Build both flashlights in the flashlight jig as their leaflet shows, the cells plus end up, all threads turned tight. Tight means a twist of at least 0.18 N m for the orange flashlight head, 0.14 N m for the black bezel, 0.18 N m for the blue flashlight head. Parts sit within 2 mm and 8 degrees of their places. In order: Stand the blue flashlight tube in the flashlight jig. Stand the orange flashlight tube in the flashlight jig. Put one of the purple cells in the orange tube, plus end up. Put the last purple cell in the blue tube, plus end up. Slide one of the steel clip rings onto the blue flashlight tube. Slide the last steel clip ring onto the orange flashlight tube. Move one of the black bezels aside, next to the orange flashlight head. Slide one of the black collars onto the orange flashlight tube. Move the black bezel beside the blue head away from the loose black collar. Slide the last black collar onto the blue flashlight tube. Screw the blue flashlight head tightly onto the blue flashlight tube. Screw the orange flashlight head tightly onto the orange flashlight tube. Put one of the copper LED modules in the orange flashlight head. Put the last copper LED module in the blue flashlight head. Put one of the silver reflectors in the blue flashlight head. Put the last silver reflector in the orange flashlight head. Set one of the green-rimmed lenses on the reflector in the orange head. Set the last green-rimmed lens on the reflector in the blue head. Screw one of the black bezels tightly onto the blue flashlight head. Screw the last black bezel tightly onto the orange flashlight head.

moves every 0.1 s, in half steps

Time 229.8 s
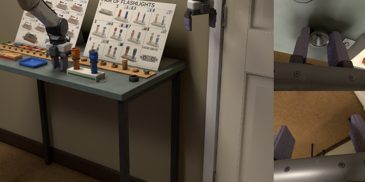C521 R563604694503600501594497534094e589541618 L416650711500600500591500458032e399549652

L500490500
L500476500
L501454497e469478489
L506426494496500501500
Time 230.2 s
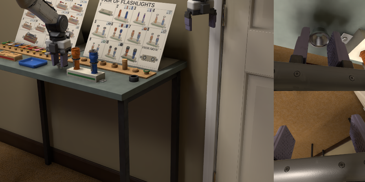C521 R563604694503600501594497534094e589541618 L417644710500600500591500458032e395547650

L513406489494500502500
L526400481492500502500
L541406470491500505500
L556418459489500506500
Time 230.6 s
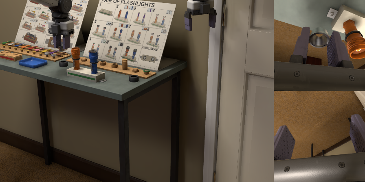C521 R563604694503600501594497534094e589541618 L422623706497600496591501458032e387540645

L565442452489500504500
L565470452490500503500
L551496463492500502500
L529512480494500502500
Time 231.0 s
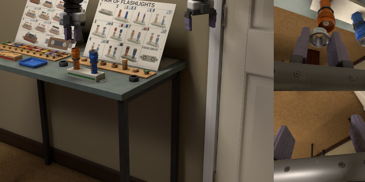C521 R563604694503600501594497534094e589541618 L434616697494599489591500458032e388541643

L512514492
L503508497
hold
hold
hold
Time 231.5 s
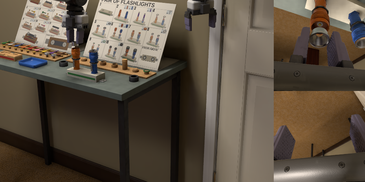C521 R563604694503600501594497534094e589541618 L436618696494599488591500458032e390543643

L500504500
L500510500
L500512500
L500510500
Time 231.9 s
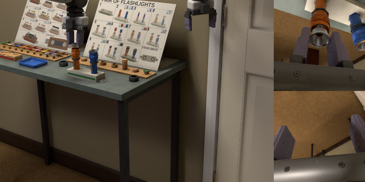C521 R563604694503600501594497534094e589541618 L436620696494599488591500458032e390543643

L501506502
L501504504
L501502504502500499500
L500502500509500495500
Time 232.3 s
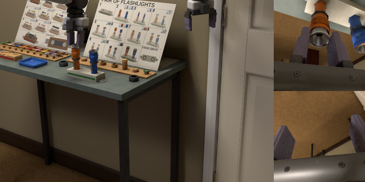C521 R563604694503600501594497534094e589541618 L436620697495599489591500458032e391544644

L499504498515500493500
L499504496517500493500
L499504498515500493500
L499506498
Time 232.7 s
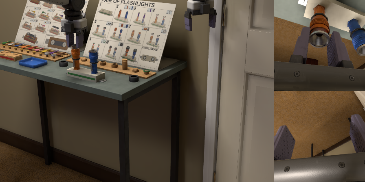C521 R563604694503600501594497534094e589541618 L436621696500600500591500458032e389542639

L500508500
L501510502
L500508500
hold
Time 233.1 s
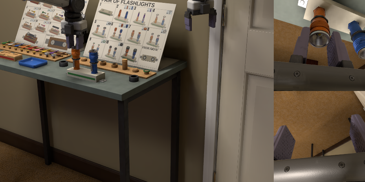C521 R563604694503600501594497534094e589541618 L436623696500600500591500458032e389542639

hold
L500500500500500500512
hold
hold
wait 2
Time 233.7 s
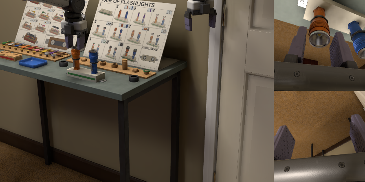C521 R563604694503600501594497534094e589541618 L436623696500600500591500458044e389542639

hold
hold
L501488502
L500472506
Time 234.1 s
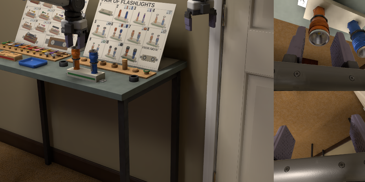C521 R563604694503600501594497534094e589541618 L436621696500600500591500458044e389542639

L494472533
L488482569
L484502597
L483524606e527516580
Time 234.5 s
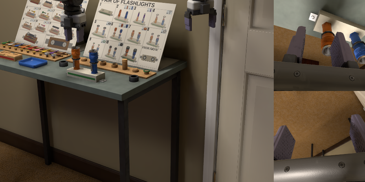C521 R563604694503600501594497534094e589541618 L433620712500600500591500458044e390543647

L484540608
L484546608
L484552603
L483556600
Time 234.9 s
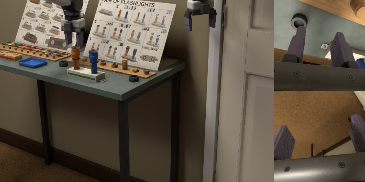C521 R563604694503600501594497534094e589541618 L430631735500600499591500458044e400547665

L486558588
L487554573
L492544547
L495532525
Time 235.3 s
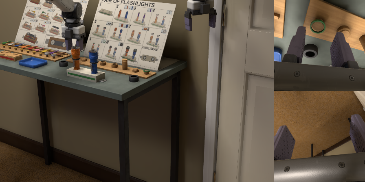C521 R563604694503600501594496534094e589541618 L428641749500600500591500458044e414548682

L498518507
hold
L498500501
hold
hold
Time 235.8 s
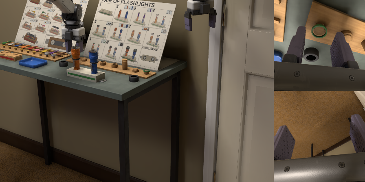C521 R563604694503600501594497534094e589541618 L427642749500600500591500458044e417549684

L500506500
L499512498
L500514500
L500516500
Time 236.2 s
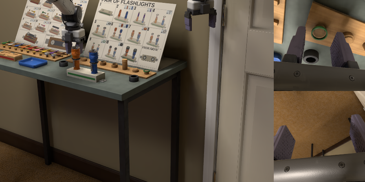C521 R563604694503600501594497534094e589541618 L427645749500600500591500458044e418549685

L500514500
L500512500
L498508501
hold
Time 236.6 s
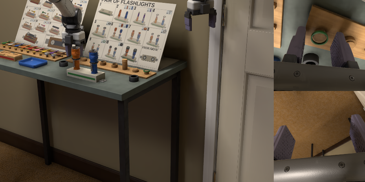C521 R563604694503600501594497534094e589541618 L427647749500600500591500458044e421549686

L500500500
hold
L500500500500500500460
L499500498500500500460
L500500500500500500460
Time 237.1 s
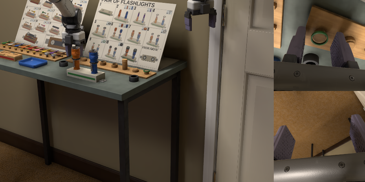C521 R563604694503600501594497534094e589541618 L427647749500600500591500458044e421549686

L500500500
hold
L500500500500500500465
hold
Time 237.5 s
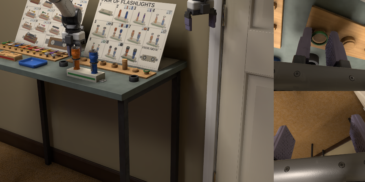C521 R563604694503600501594497534094e589541618 L427647749500600500591500458026e421549686

hold
hold
L501488496
L501474491
L502458468496500501500
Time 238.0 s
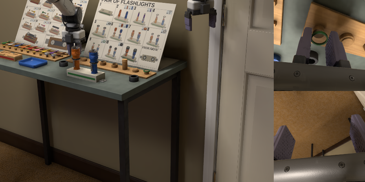C521 R563604694503600501594497534094e589541618 L427644748500600500591500458026e418549684

L509444441494500502500
L513440416492500502500e424492425
L516440405489500504500
L517444400487500506500
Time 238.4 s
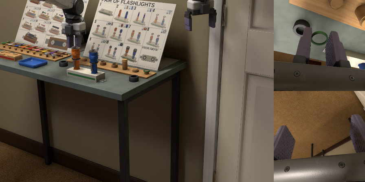C521 R563604694503600501594497534094e589541618 L430632733497600495591500458026e403548668

L518448396485500507500
L517450394485500505500
L517454394485500505500
L515464401485500507500
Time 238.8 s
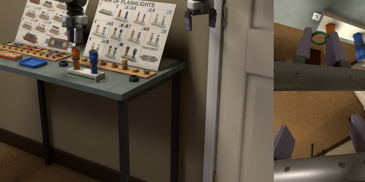C521 R563604694503600501594497534094e589541618 L434620710493599485591500458026e394545654

L515476414487500506500
L511490440490500503500
L506504465494500502500
L503508484
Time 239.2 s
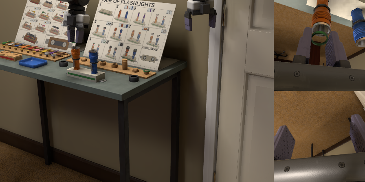C521 R563604694503600501594497534094e589541618 L436618696489597479590501457026e391544648

hold
hold
hold
L500502500
L500506500
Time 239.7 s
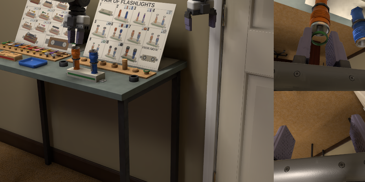C521 R563604694503600501594497534094e589541618 L436618696489597478590501457026e392544647

L500510500499498498500
L501512502
L499510503
L500506500
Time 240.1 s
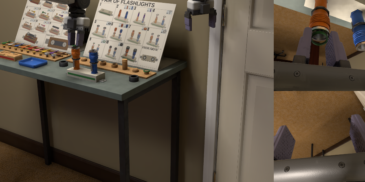C521 R563604694503600501594497534094e589541618 L436621696490597478591500458026e392545648

L501502502
L502502506
L502502506509500495500
L501502502520502490500
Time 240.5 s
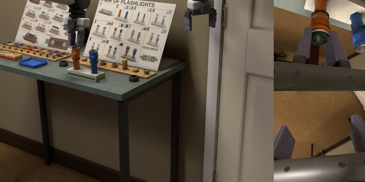C521 R563604694503600501594497534094e589541618 L436621697492598480591499458026e392545647

L499502496524500490500
L499500498522500491500
L500502500518500492500
L500502500515500493500
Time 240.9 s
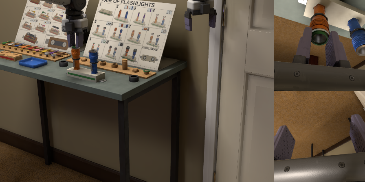C521 R563604694503600501594497534094e589541618 L436622696498600497591500458026e389542641

L499502498507500496500
hold
hold
hold
L500500500500500500517
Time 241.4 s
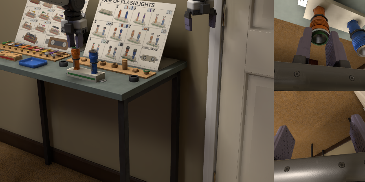C521 R563604694503600501594497534094e589541618 L436622696500600500591500458026e389542639

hold
hold
hold
hold
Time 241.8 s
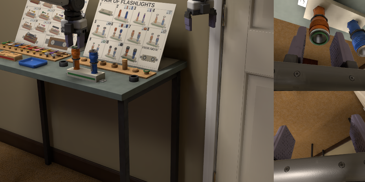C521 R563604694503600501594497534094e589541618 L436622696500600500591500458043e389542639

hold
L502498499
L504484501e493492504
L513472500e492492507
L546474498
